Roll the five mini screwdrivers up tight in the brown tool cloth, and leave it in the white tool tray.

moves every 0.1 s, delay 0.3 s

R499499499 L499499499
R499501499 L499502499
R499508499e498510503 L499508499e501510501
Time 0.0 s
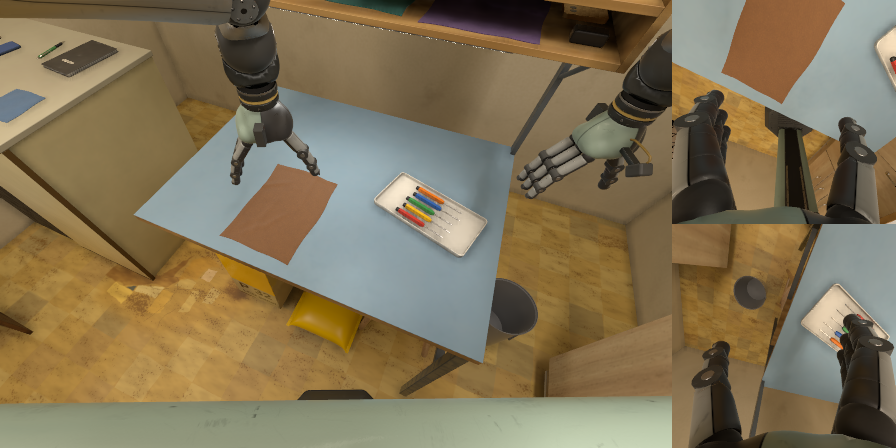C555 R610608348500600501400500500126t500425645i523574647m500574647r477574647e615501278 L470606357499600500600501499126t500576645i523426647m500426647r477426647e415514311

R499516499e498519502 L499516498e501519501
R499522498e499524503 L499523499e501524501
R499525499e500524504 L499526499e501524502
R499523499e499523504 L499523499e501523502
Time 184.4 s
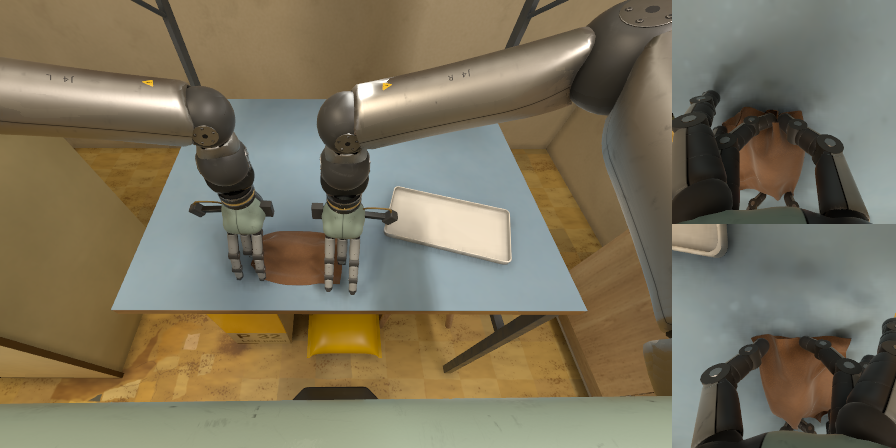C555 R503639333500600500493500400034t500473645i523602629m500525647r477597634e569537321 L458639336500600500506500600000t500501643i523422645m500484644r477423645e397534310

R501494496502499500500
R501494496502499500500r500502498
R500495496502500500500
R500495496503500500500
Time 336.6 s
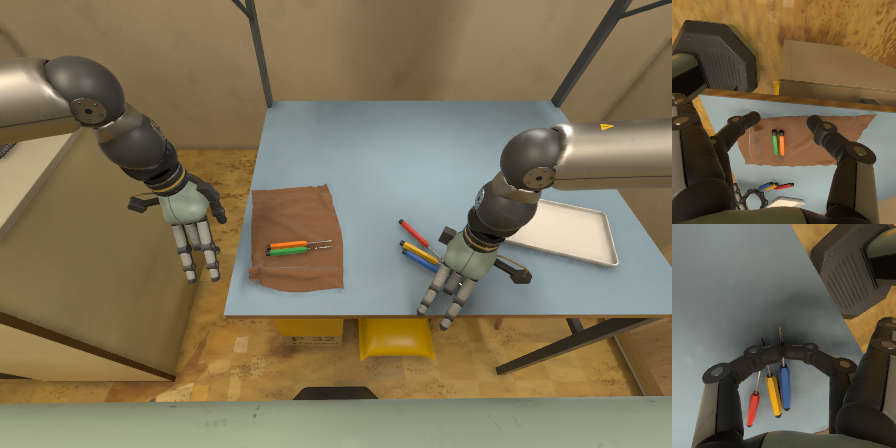C555 R558643315497600496443495418000t500490629i523598633m500505631r477598633e622539294 L441627334517598500499500600054t500536645i523399631m500464647r477398629e372538289

R498487500500499500500i500493504r500497502
R496485500500498500500i500496502
R492483502500495500500i500495503r500499501
R486482505499492499500
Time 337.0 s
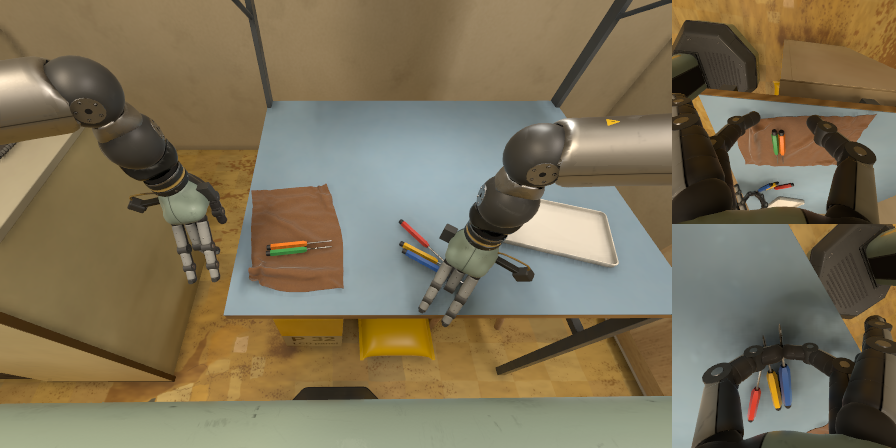C555 R558641315497600496443495418000t500491629i523591638m500505631r477592638e622538294 L441627334517598500499500600054t500536645i523399631m500464647r477398629e372538289

R475484508499488499500
R465488511498483499500i500498501r500501499
R458492515498482498500e453488533
R454496516499483499500e448490531
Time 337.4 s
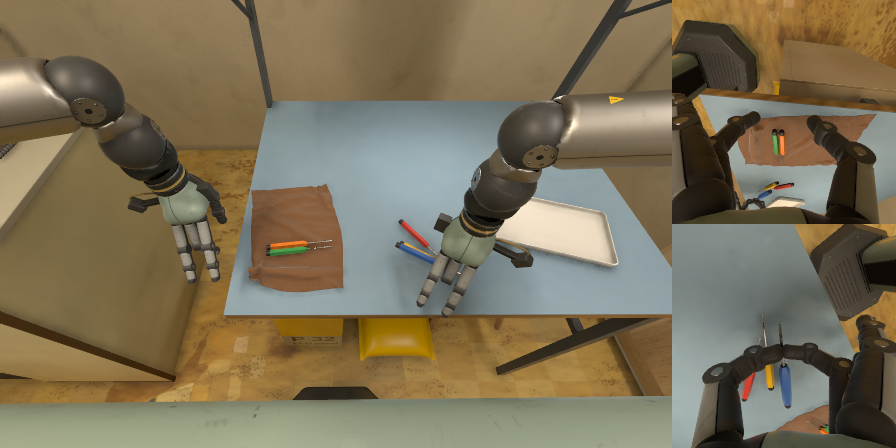C555 R553634317498600495451494413000t500490629i523584642m500505631r477590639e619534296 L441627334517599500499500600054t500536645i523399631m500464647r477398629e372538290

R451499517499483499500
R449500517499484499500
R448500517499484499500
R449500517499484499500
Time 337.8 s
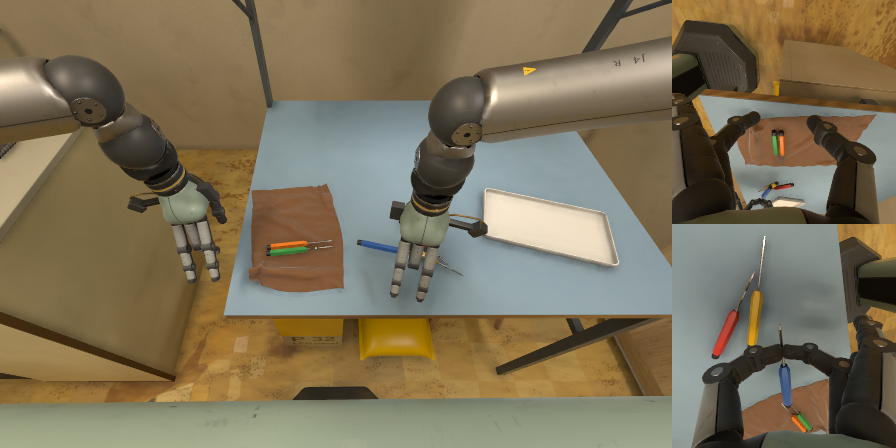C555 R535631323502600492475493403000t500490629i523582643m500505631r477588641e601529309 L441627333517598500499500600054t500536645i523399631m500464647r477398629e372538289

R449501518499484499500
R452502517499485500500e442500506
R459504514499490500500
R467506512500496500500
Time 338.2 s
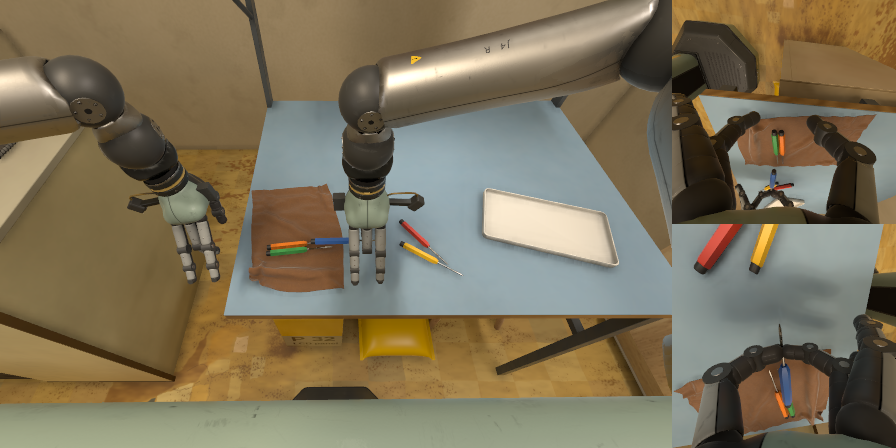C555 R512631332507599491499491400000t500490629i523582643m500505631r477588641e575529319 L441627333517598500499500600054t500536645i523399631m500464647r477398629e373538289

R472509510
R476510508501500501500
R484510505
R492508502
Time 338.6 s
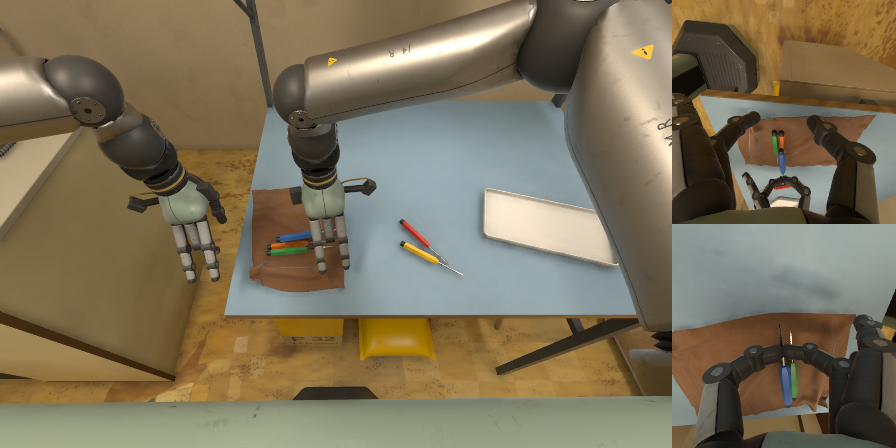C555 R495634338509599490512489401000t500490629i523582643m500505631r477587641e554530321 L441627333517598500499500600054t500536645i523399631m500464647r477398629e373538289

R498504500
hold
hold
hold
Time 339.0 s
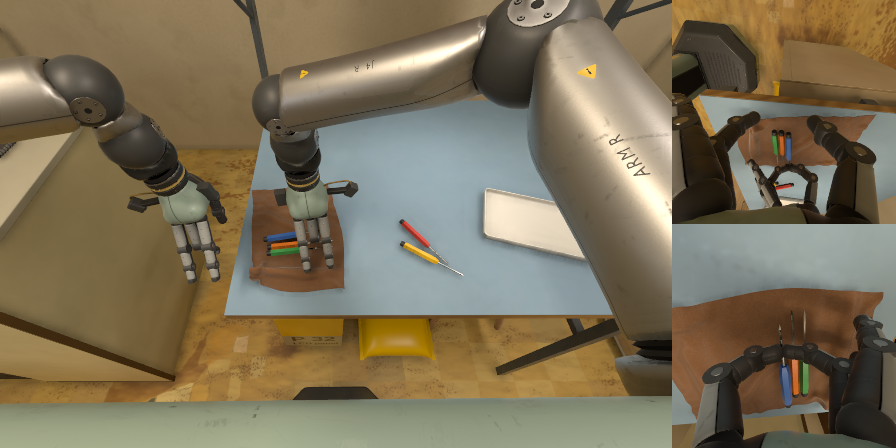C555 R488638340508599490512489401000t500490629i523582643m500505631r477587641e545534320 L441627333517598500499500600054t500536645i523399631m500464647r477398629e373538289

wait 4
R502501499
R502502499
R502503498
R501503499
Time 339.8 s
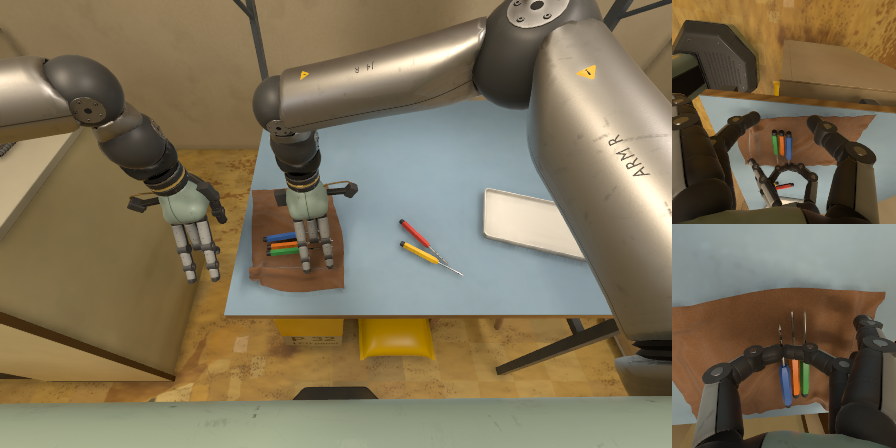C555 R488638340508599491512490401000t500490629i523582643m500505631r477587641e545535320 L441627333517598500499500600054t500536645i523399631m500464647r477398629e373538289

R501503499
R501502499
hold
hold
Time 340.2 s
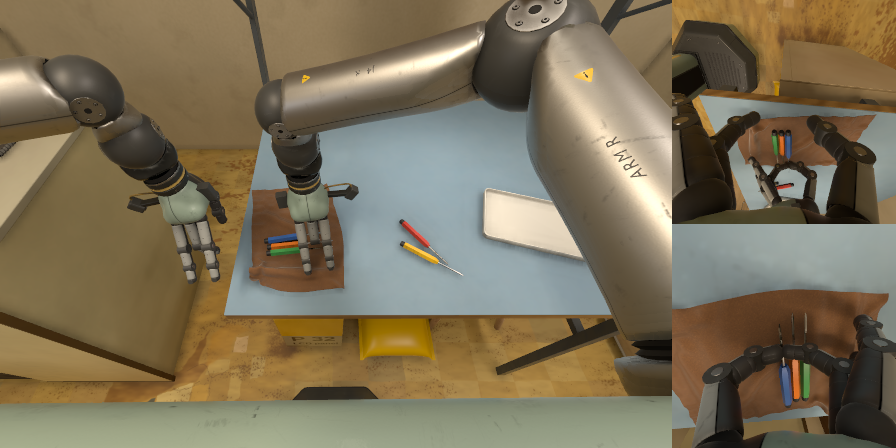C555 R489639340508599491512490401000t500490629i523582643m500505631r477588641e545536321 L441627333517598500499500600054t500536645i523399631m500464647r477398629e373538289

hold
Rt500502499m500497498r500502499
Rt500499500m500499500r500501500
Rm500501500
hold
Rt500498500m500502500
Rt500497500i500504498m500504500r500503498
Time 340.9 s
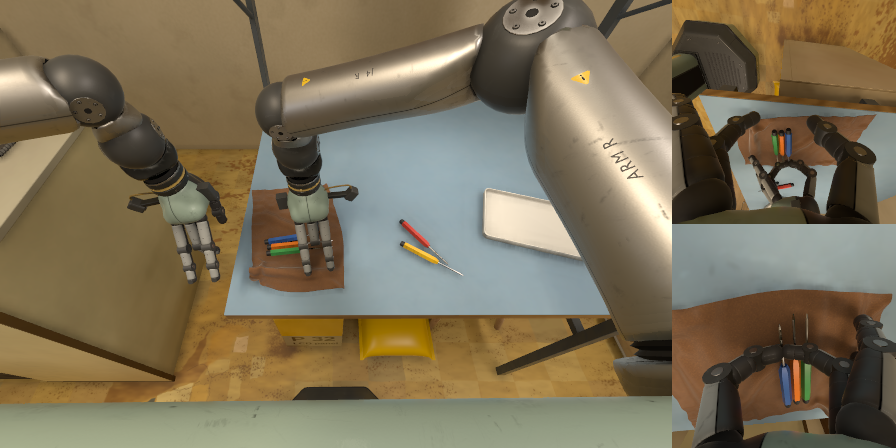C555 R489640340508599491512490401000t500490629i523582643m500505631r477588641e545536321 L441627333517598500499500600054t500536645i523399631m500464647r477398629e373538289

R501500499t500494500i500512493m500507500r500510493
Rt500494500i500513491m500508500r500508494
Rt500496500i500512491r500511491
Ri500510492r500508493
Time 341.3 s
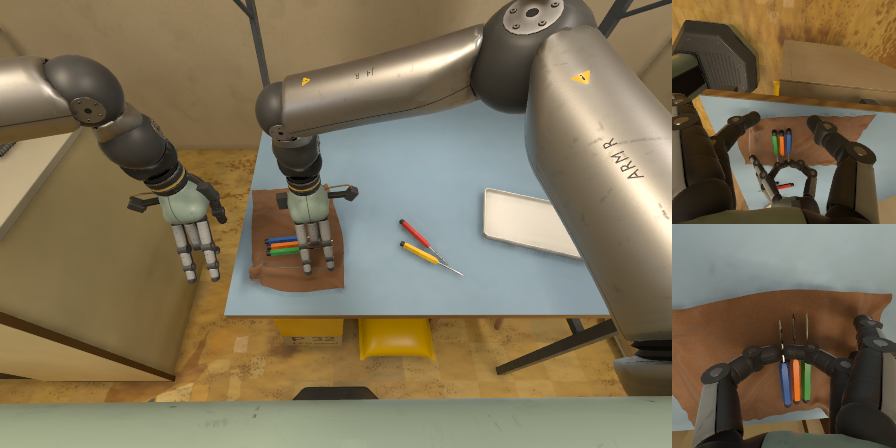C555 R489640340508599491512490401000t500489629i523583643m500506631r477587642e545536321 L441627333517598500499500600054t500536645i523399631m500464647r477398629e373538289

Rr500508493
Ri500505496
hold
hold
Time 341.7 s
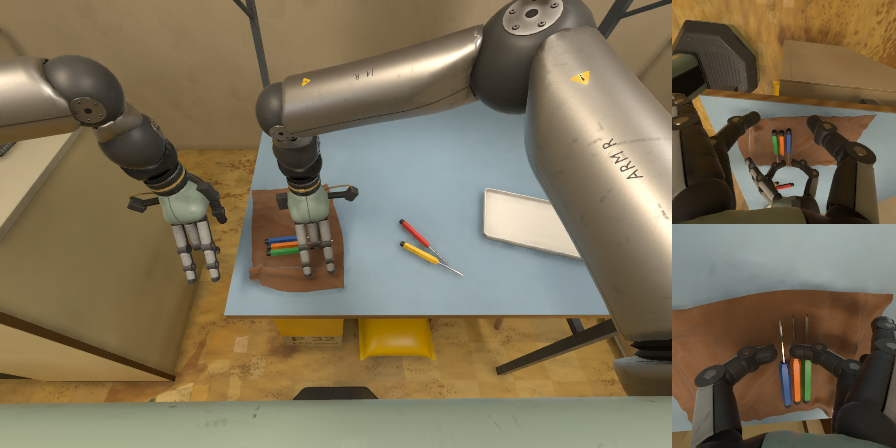C555 R489640340508599491512490401012t500484629i523597633m500514631r477597634e545536321 L441627333517598500499500600054t500536645i523399631m500464647r477398629e373538289

R501498499i500501499
R501497499
R501496499
R501494498t500501500
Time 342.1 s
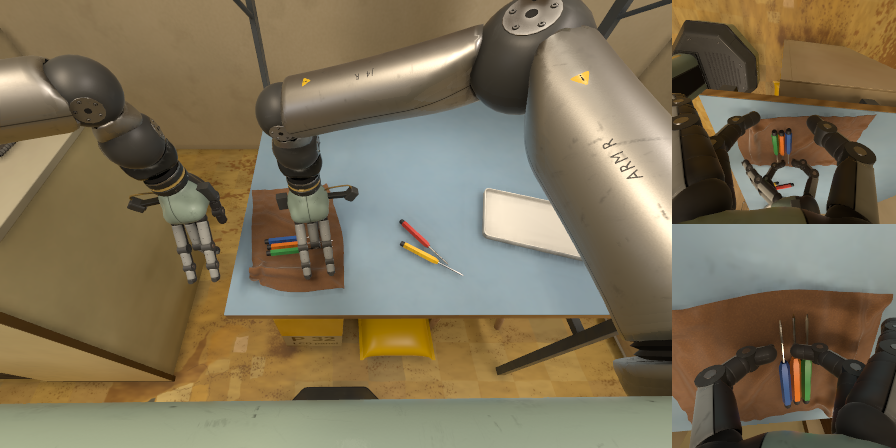C555 R489640340508599491512490401013t500483629i523602630m500514631r477602629e545536321 L441627333517598500499500600054t500536645i523399631m500464647r477398629e373538289

R501491498
R502488499
R505487498500501500500
R510486496500503500500
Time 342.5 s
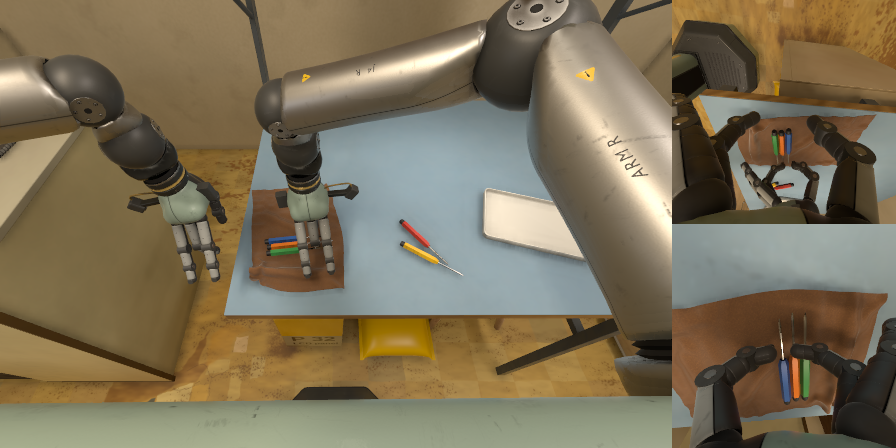C555 R489638340508599491512490401013t500483629i523602629m500514631r477602629e545535321 L441627333517598500499500600054t500536645i523399631m500464647r477398629e373538289

R519487494500506500500
R529489491501510501500e530485499
R537492488501512501500e539482497 L506499499500499500500
R544494486501513501500 L515500499500498499500
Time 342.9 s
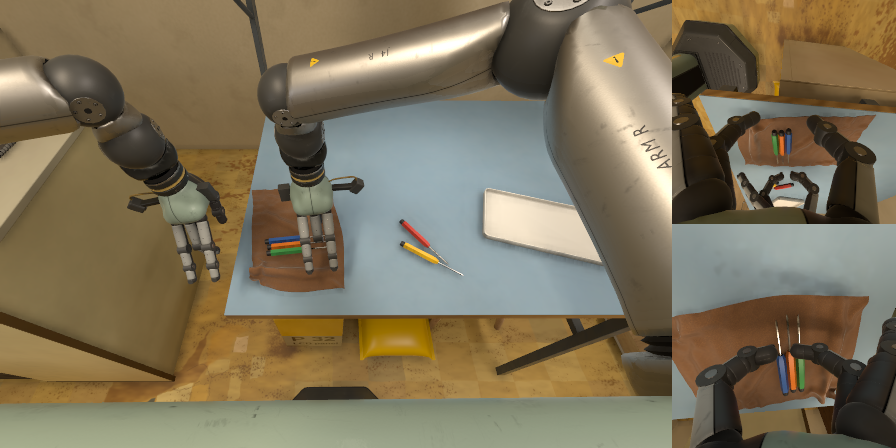C555 R492633339508599491508490401013t500484629i523602629m500514631r477602629e549532320 L441627333517598500499500600054t500536645i523399631m500464647r477398629e373538289

R547498486501514501500 L521502499500497498500
R548500486501514501500 L523502499501497498500
R548500485501514501500 L522501499501497498500
R548500484501514501500e549501485 L521501499500496498500
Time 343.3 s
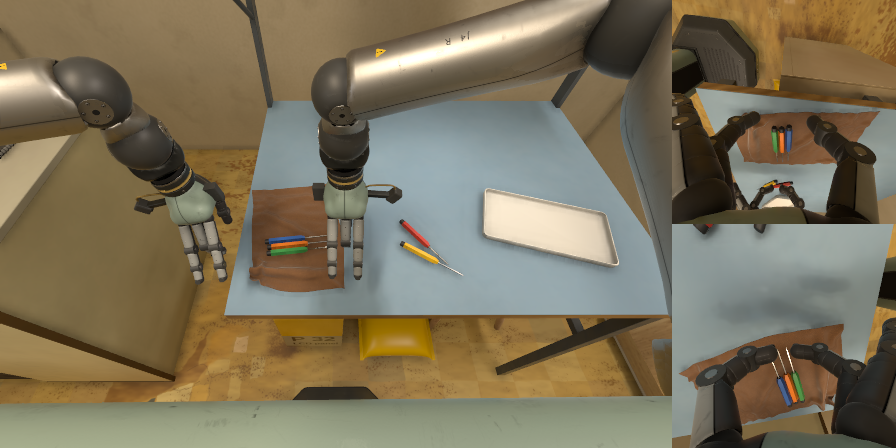C555 R508630335505600492490492401013t500484629i523602629m500514631r477602629e566526319 L445627333519598500497500600054t500536645i523399631m500464647r477398629e374538291

R548500484501514501500e549500481 L522502499500496497500
R548500485501514501500 L522502500500497497500
R548501486501514501500 L520503500501498498500
R547503486501513500500 L516504500501498499500
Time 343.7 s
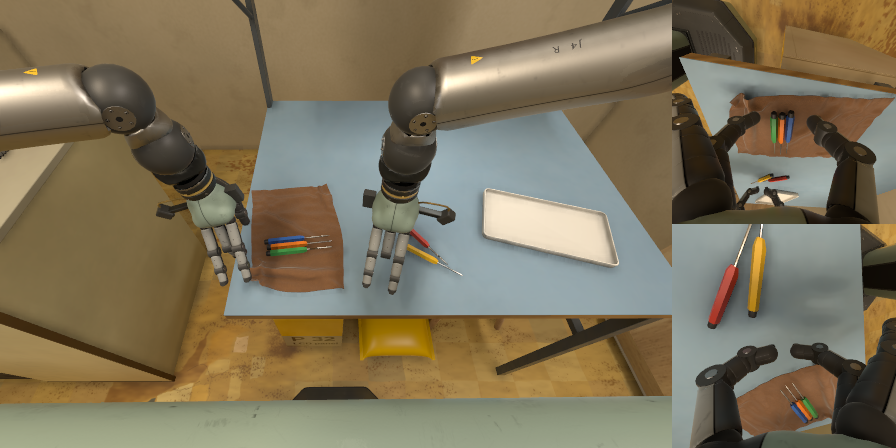C555 R528631328501600493469494405013t500484629i523602629m500514631r477602629e589527314 L454629333522598502492500600054t500536645i523399631m500464647r477398629e377539295

R539506487501511500500 L513505499500499499500
R530510490500508500500 L510506500
R523513492500505500500 L509507501500500499500
R520515493500504500500 L508507500500500499500
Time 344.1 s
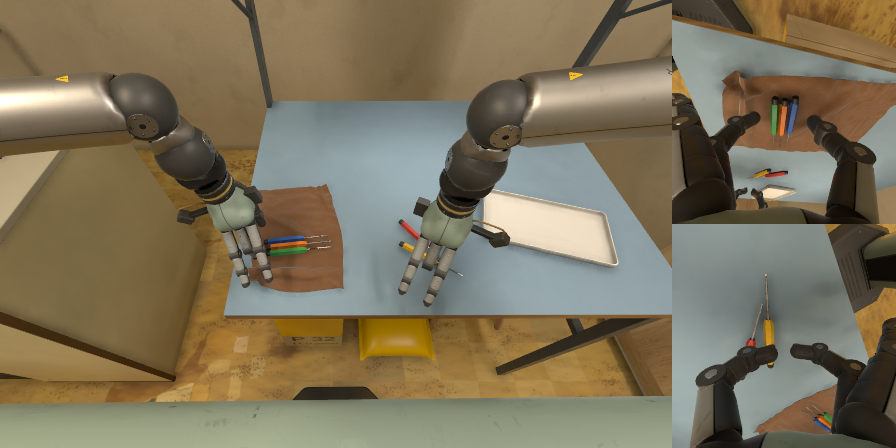C555 R548632322498600495451495413013t500484629i523602629m500514631r477602629e610529302 L462631333524597503488500599054t500536645i523399631m500465647r477398629e380541299

R516512494500503500500 L506505499500500499500
R507505497 L503502499
hold
hold
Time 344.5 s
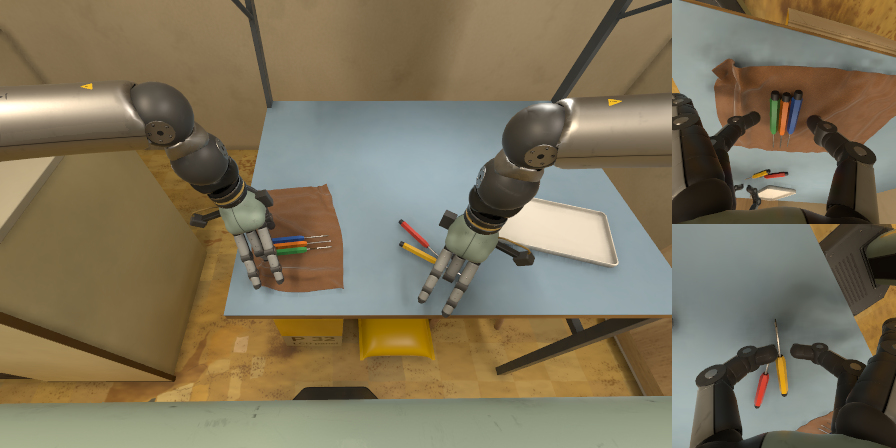C555 R558637319497600495444494417013t500484629i523602629m500514631r477602629e620534295 L466633334525597503488500599054t500536645i523399631m500465647r477398629e383543302

hold
hold
hold
hold
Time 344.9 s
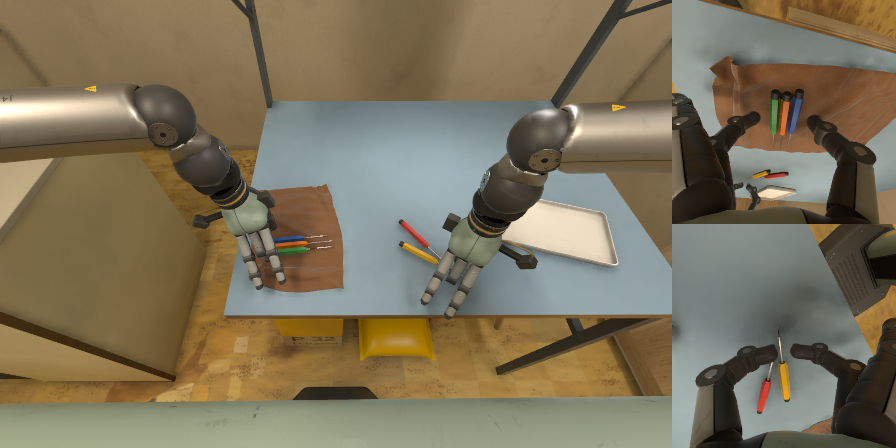C555 R559639319497600495443495418013t500484629i523602629m500514631r477602629e622535293 L466634334525597503488500599054t500536645i523399631m500465647r477398629e384543302

R499499500 L500499499
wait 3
R501501499
R501503499
R501504500501499500500
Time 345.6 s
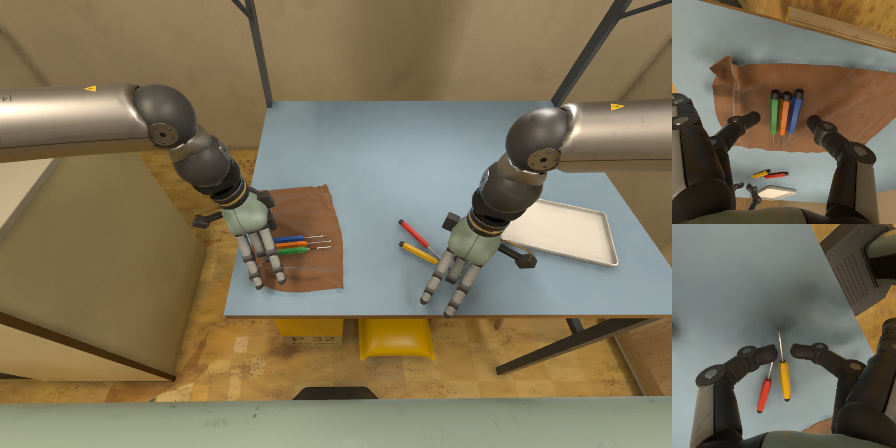C555 R559639319497600495443495418013t500484629i523602629m500514631r477602629e621535294 L466634334525597503488500599054t500536645i523399631m500465647r477398629e384543302

R501505500
R500505499
R500504498
R500504499
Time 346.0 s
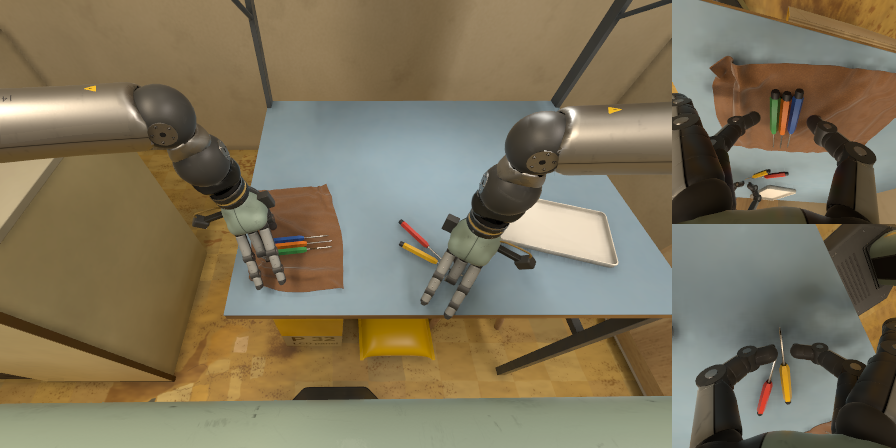C555 R560640319497600496444495417013t500484629i523602629m500514631r477602629e621536294 L466634334525597503488500599054t500536645i523399631m500465647r477398629e384543302

R500504499
R500504499
R500505499
R500505499
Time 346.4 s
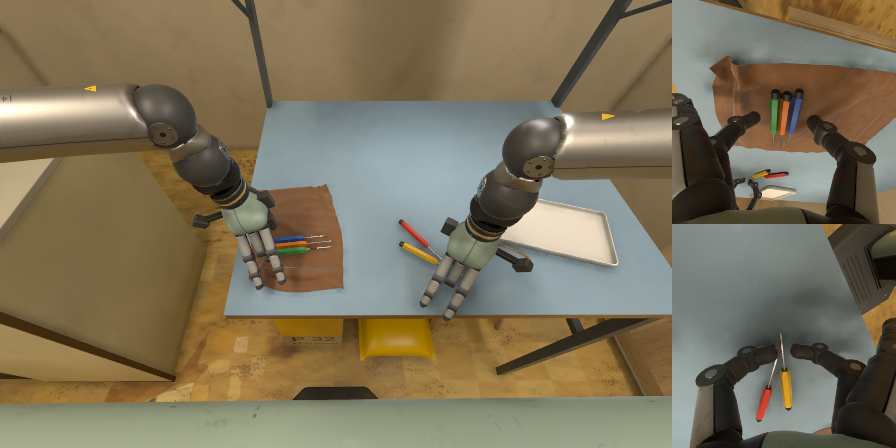C555 R560643319497600496444495417013t500484629i523602629m500514631r477602629e621537294 L466634334525597503488500599054t500536645i523399631m500465647r477398629e384543302

hold
R499499499
Rt500499501
hold
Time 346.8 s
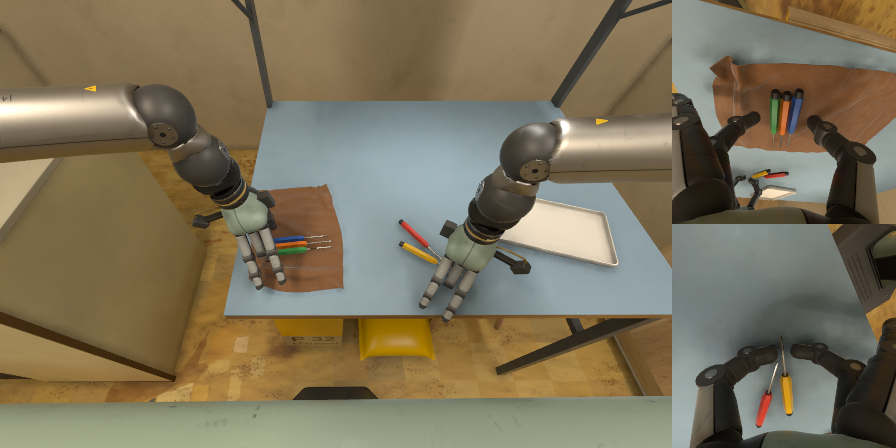C555 R560644319497600496444495417012t500485629i523602629m500514631r477602629e621539295 L466634334525597503488500599054t500536645i523399631m500465647r477398629e384543302

R500499499
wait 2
Rt500503500m500496499
Rt500505500m500494500
hold
Rt500504500m500495500
Rt500504500m500495500
Rt500504500m500495500
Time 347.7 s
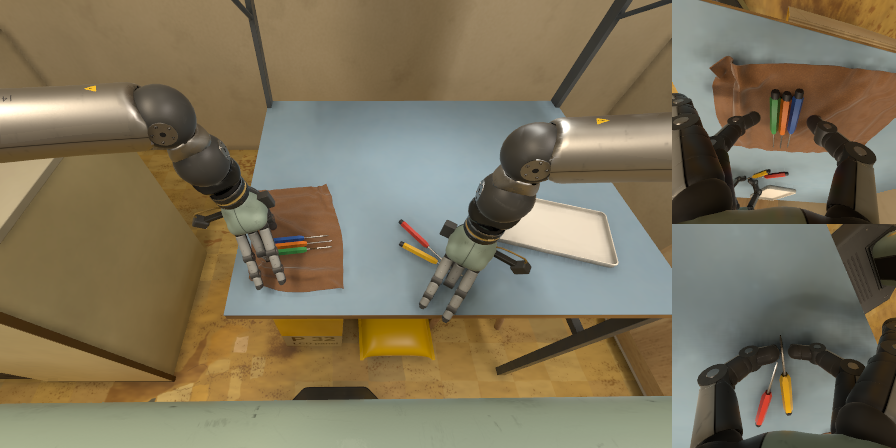C555 R560644319497600496444495417006t500487629i523602629m500511631r477602629e621538295 L466634334525597503488500599054t500536645i523399631m500465647r477398629e384543302

Rt500499500m500499500
Rt500500498i500498502m500497497r500499501
Rt500501498i500495504m500495496r500496504
Ri500494505r500494505
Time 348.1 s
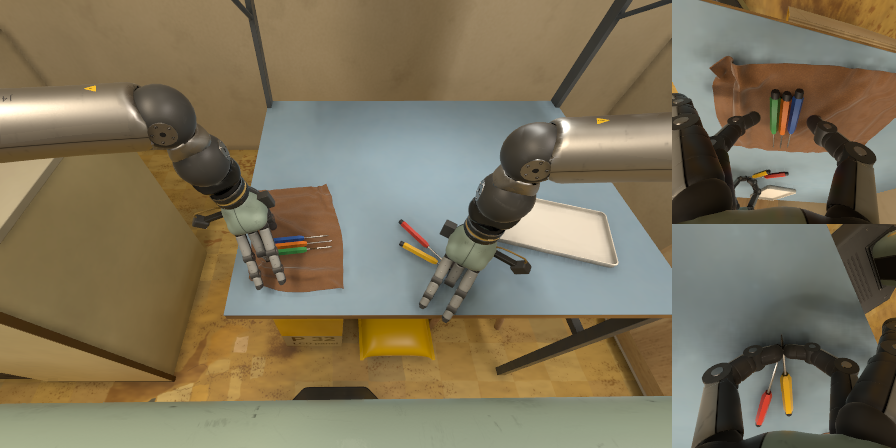C555 R560644319497600496444495417000t500490629i523602629m500507632r477602629e621538295 L466634334525597503488500599054t500536645i523399631m500465647r477398629e384543302

Rt500503499i500494505r500494505
R499498499i500494505r500494505 L500501499
R499494499i500493505m500496498r500493505 L499504499
R499490500i500493505 L499507500
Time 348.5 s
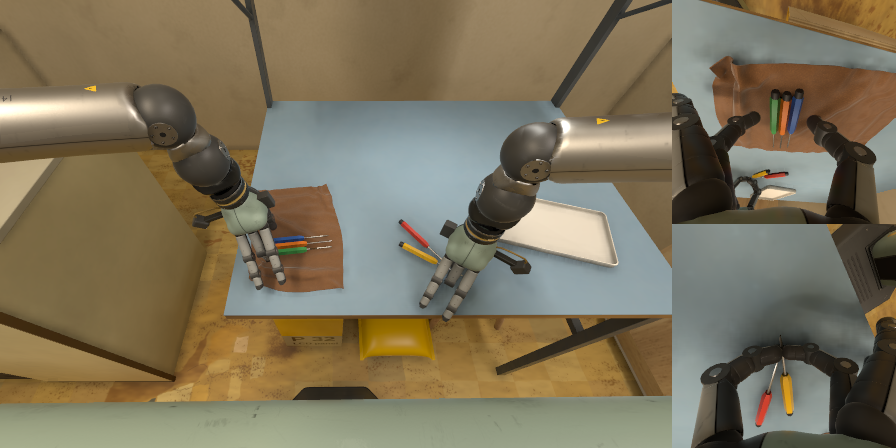C555 R560644319497600496444495417000t500489628i523599632m500505630r477599632e621539295 L466634334525597503488500599054t500536645i523399631m500465647r477398629e384543302

R498486500500498500500i500493504 L499508500
R496484499500496500500i500493504r500495503 L500507500
R493482500500493500500i500494503r500495503 L500505499
R489484502499489499500i500495503r500495503 L500504499
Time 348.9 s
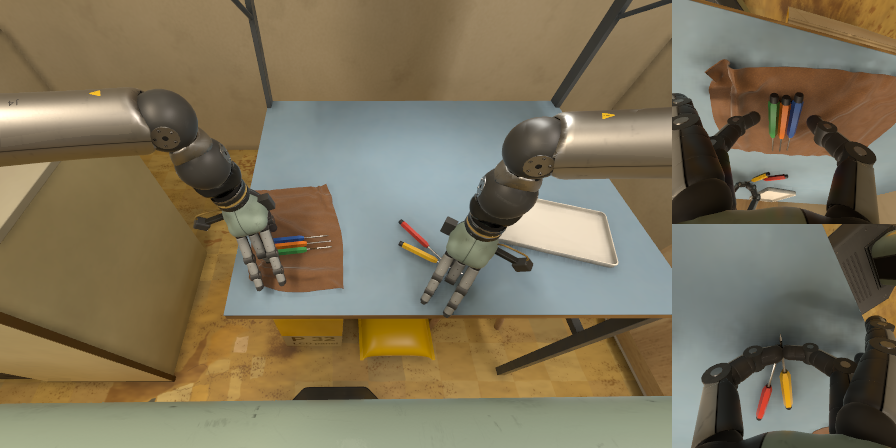C555 R559642320497600496444495417000t500490628i523591638m500505630r477591638e621537294 L466636334525597503488500599054t500536645i523399631m500465647r477398629e384544303

R485488503499485498500 L499504499
R482492504500482499500r500497501 L499503499
R481493504500481499500
R477494505500482499500r500497501e472491519
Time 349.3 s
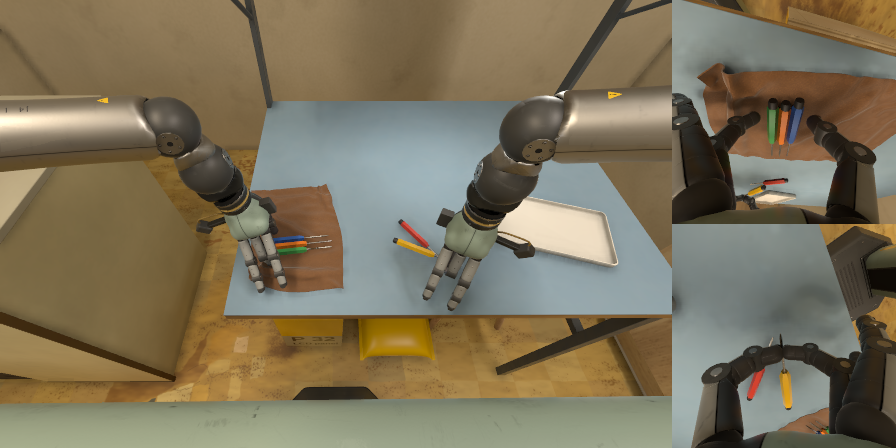C555 R556634320499600495456495410000t500490628i523584642m500505630r477586641e619534296 L466639334525597503488500599054t500536645i523399631m500465647r477398629e384546303

R470496510500485499500e464492523 L500499499
R462498515500487499500e460495525
R457500518500489500500e456498524
R454501519500489500500
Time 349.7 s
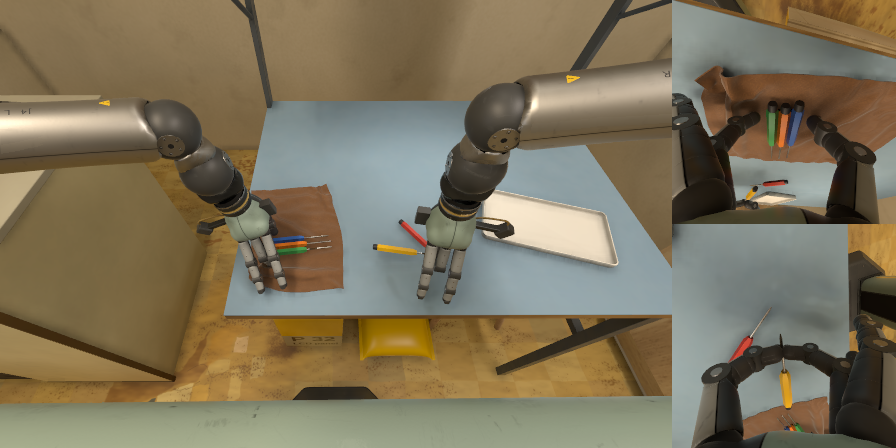C555 R546632323502600495482496402000t500490628i523583643m500505630r477583643e610530303 L466640334525597503488500599054t500536645i523399631m500465647r477398629e384547303

R455500519500489499500
R456500517500490499500
R457501515500491500500
R460501510500493500500
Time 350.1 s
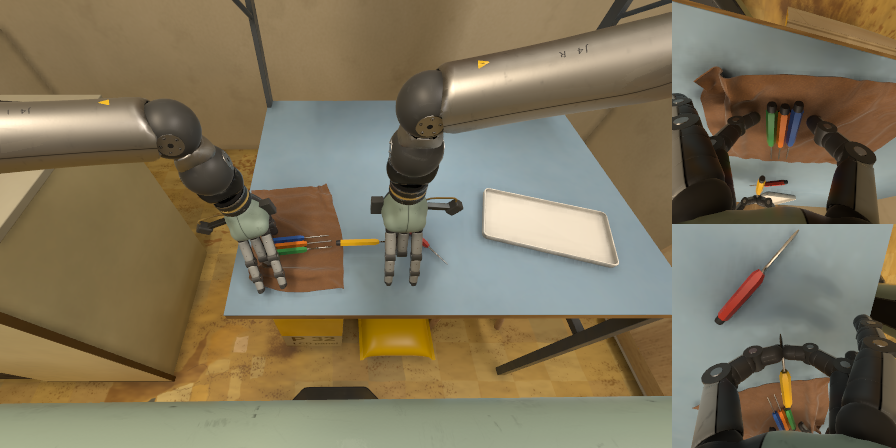C555 R528632331504600495499495400000t500490628i523582643m500505630r477582643e591528313 L466639334525597503488500599054t500536645i523399631m500465647r477398629e384546303

R465501503
R468502497
R469502495e471501502
R473502495e474501501
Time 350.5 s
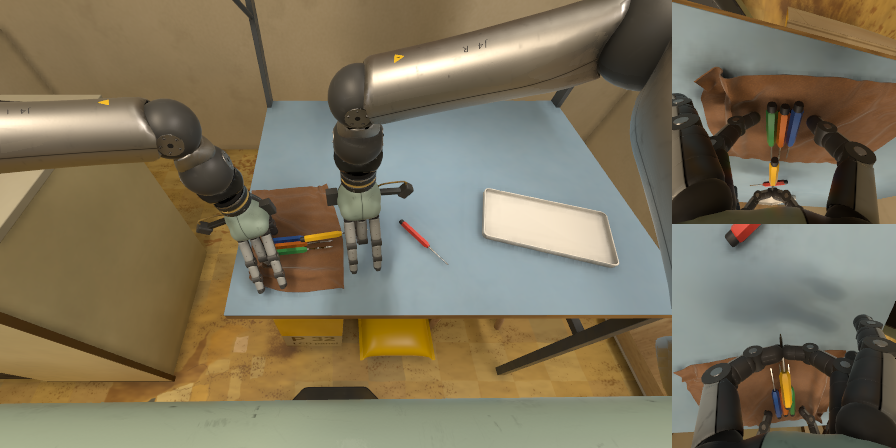C555 R510633337506600495511494401000t500490628i523582643m500505630r477582643e571529319 L466639334526597503488500599054t500536645i523399631m500465647r477398629e384546303

R479502496
R485503497
R490503498
R494502498
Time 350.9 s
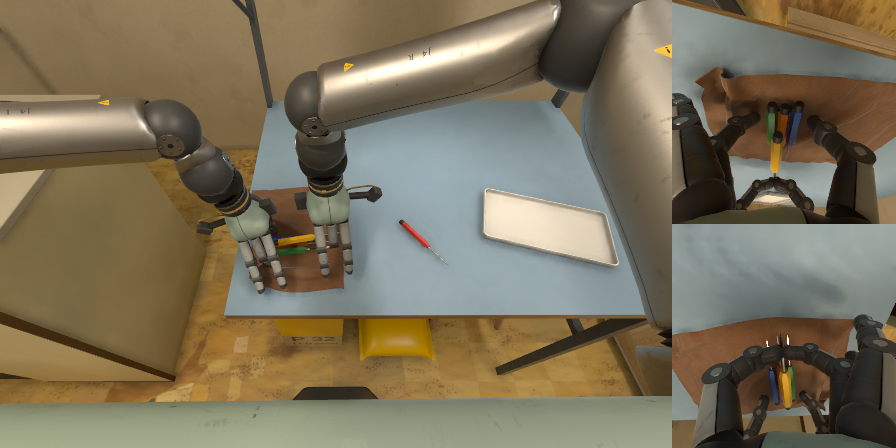C555 R497634336506600495511494401000t500490628i523582643m500505630r477582643e558530321 L466640334526597503488500599054t500536645i523399631m500465647r477398629e385546303

R497501498
hold
hold
hold
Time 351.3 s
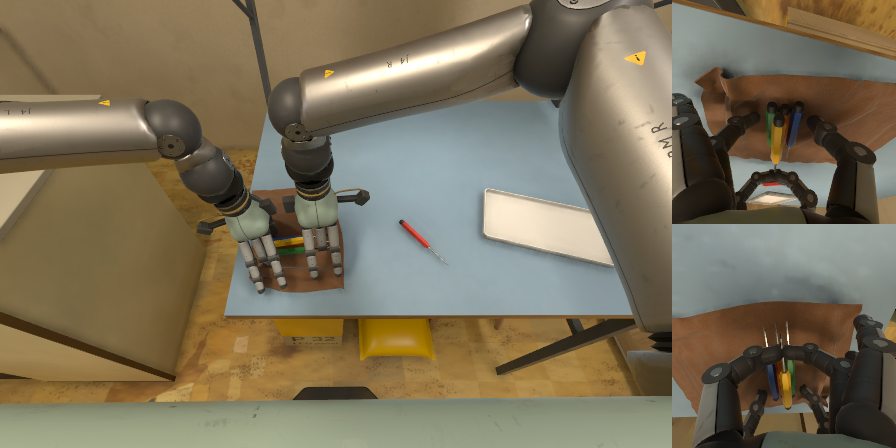C555 R492635335506600495511494401000t500490628i523582643m500505630r477582643e553532321 L466640334526597503488500599054t500536645i523399631m500465647r477398629e385546303

hold
hold
R502499499
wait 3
L502499499501500500500t500497500i500498498m500503500
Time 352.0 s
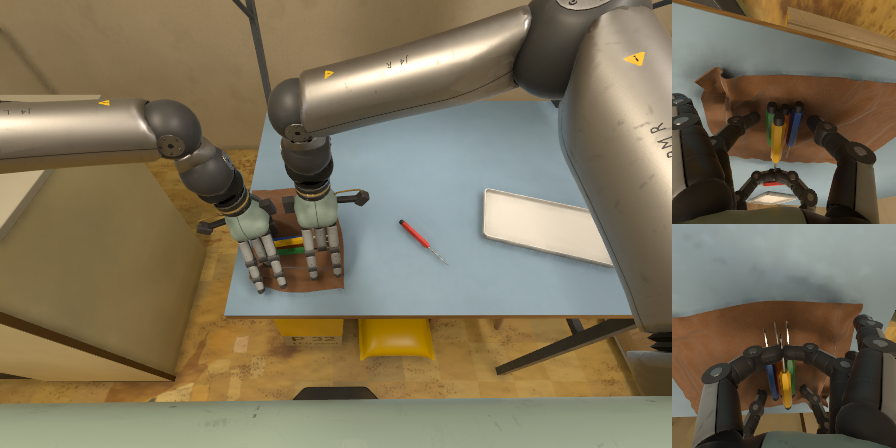C555 R492636335506600495511494401000t500490628i523582643m500505630r477582643e553532321 L466640334526597503488500599054t500536645i523399631m500465647r477398629e385546303

Lt500495500m500505500
R501501499500500501500
R501503498500500502500 Li500498498m500506499
R501504498500500503500 Lt500489498i500501500m500517496r500503502
R501504499500500503500 Lt500498500i500497497m500503500r500500499
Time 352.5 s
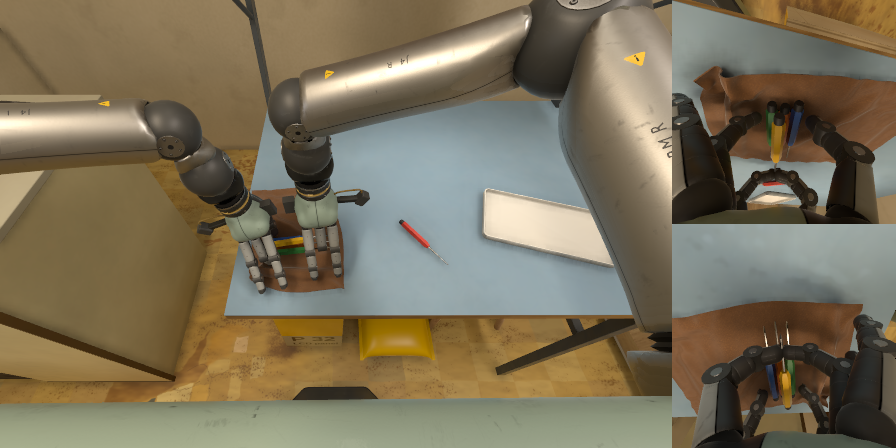C555 R492636335506600495511494401000t500490628i523582643m500505630r477582643e553532321 L467640334526597504488499599049t500534645i523400631m500467647r477398629e384546303

R501505499500500503500 Lt500501500i500497498m500497501
R501505498 Lt500504501i500498498m500493502
R501502499500500501500 Li500496496m500495501r500496496
Lm500498500
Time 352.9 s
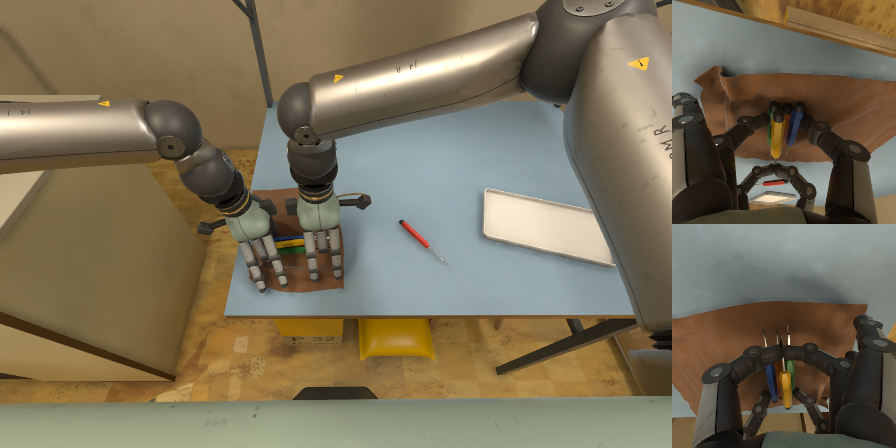C555 R492638335502600495511495401000t500490628i523582643m500505630r477582643e556534321 L467640334526597503488500599036t500529644i523402634m500475645r477402633e384546303

R501499499
hold
Lr500496496
Rt500501500m500498499
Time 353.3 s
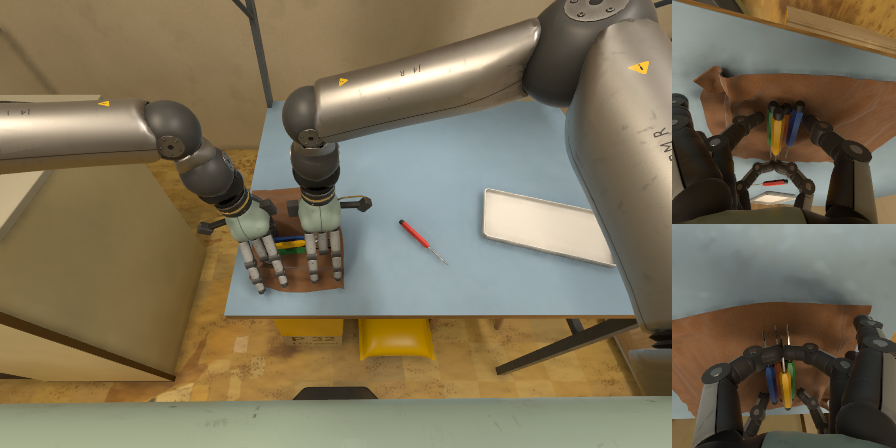C555 R492639335501600495512495401000t500490628i523582643m500505630r477582643e557535322 L467640334526597503488500599044t500532645i523399630m500470647r477402633e384546303

Rt500499500m500501500
Lr500494494
Rt500498500m500502500
hold
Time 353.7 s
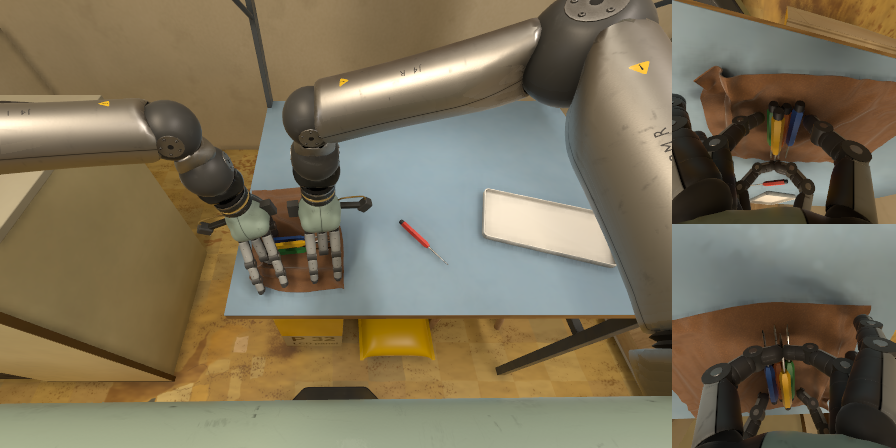C555 R492639335500600495512495401000t500490629i523582643m500505630r477582643e557535322 L467640334526597503488500599045t500532645i523398629m500470647r477402633e384547303

Rt500496500i500508495m500506500r500509495 Lr500496496
Rt500494500i500513492m500508500r500512493
Rt500496500i500513491r500513492
Ri500512492r500511492
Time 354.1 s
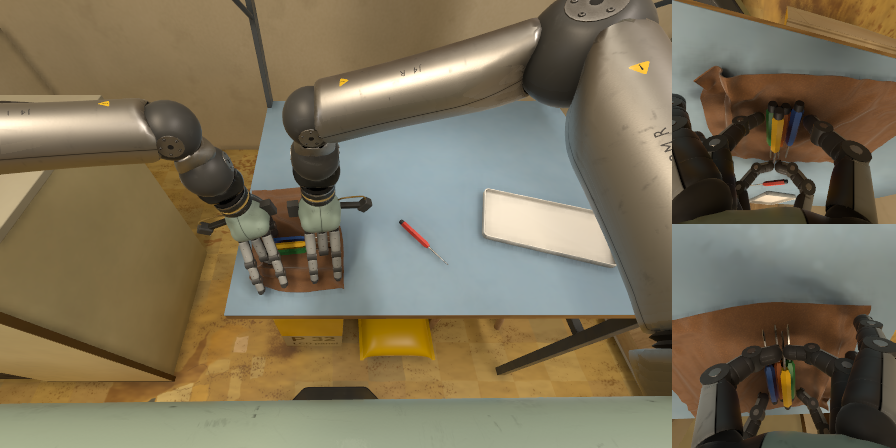C555 R492639335500600495512495401000t500489629i523583643m500507630r477582643e557535322 L467640334526597503488500599045t500532645i523398629m500470647r477401632e384547303

Ri500509493r500509493
Rr500507494 Lr500496496
Ri500503497r500505496
Ri500503497
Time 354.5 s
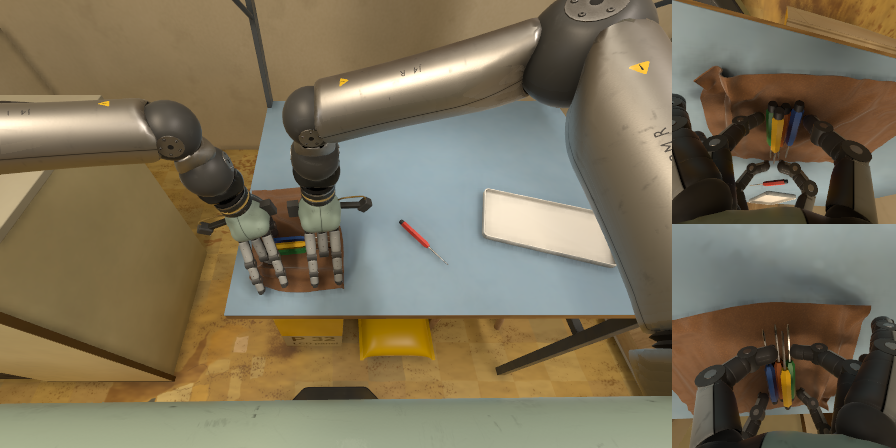C555 R492639335500600495512495401012t500484629i523598633m500514630r477596634e557535322 L467640334526597503488500599045t500532645i523398629m500470647r477402633e384547303

hold
R501498499 Lr500496496
R501497499
R501495499
R501492499
